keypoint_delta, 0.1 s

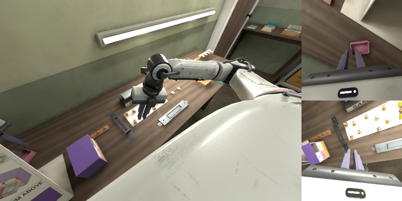R -42 415 254, -26 97 -6, 94 26 23, 13. L -593 493 132, 0 100 0, -20 0 -98, 24. Base. Camera 553, 0 76 65, 100 0 0

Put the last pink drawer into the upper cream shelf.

R500500500 L499504501500500500500500500
